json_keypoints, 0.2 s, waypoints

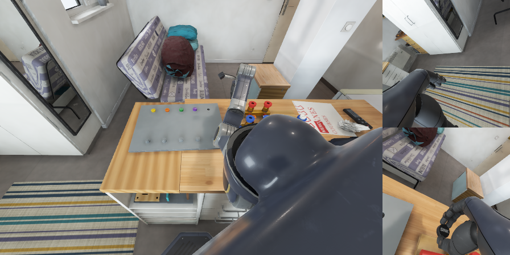R 416 -729 1034, 0 0 -100, 54 -84 0, 21, tips 15 29 124, 23 64 125, 7 65 125, -10 42 56, -22 41 51. L 422 329 1065, 0 0 -100, -100 0 0, 96, tips 15 12 123, 21 -106 124, 4 -106 125, -13 -107 122, -28 -104 102. Base. Head -45 48. Camera 89 -56 1549, 47 -47 -74, -71 -71 0
{"right": {"points": [417.0, -729.0, 1153.5, 405.3, -712.0, 1033.5, 427.5, -746.4, 1033.5], "thumb": [14.7, 28.9, 123.7], "index": [23.3, 64.3, 124.9], "middle": [6.5, 65.4, 125.1], "ring": [-9.9, 41.7, 56.5], "little": [-21.8, 41.5, 50.8]}, "left": {"points": [422.1, 329.1, 1185.2, 363.8, 329.0, 1065.3, 479.8, 329.0, 1065.0], "thumb": [15.0, 12.0, 123.1], "index": [21.1, -105.7, 124.2], "middle": [4.0, -106.2, 125.3], "ring": [-12.5, -106.9, 121.5], "little": [-28.2, -104.4, 102.2]}, "base": [0.0, 0.0, 0.000], "head": [-0.784, 0.837]}

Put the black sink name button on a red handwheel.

{"right": {"points": [376.8, -756.0, 1169.9, 369.2, -745.1, 1049.9, 383.1, -767.1, 1049.9], "thumb": [16.0, 41.3, 119.9], "index": [22.9, 59.5, 123.4], "middle": [6.3, 58.8, 122.9], "ring": [-9.9, 42.6, 56.0], "little": [-21.4, 41.5, 50.6]}, "left": {"points": [422.0, 329.0, 1185.2, 363.7, 329.0, 1065.3, 479.7, 329.0, 1065.1]}, "base": [0.0, 0.2, 0.000]}
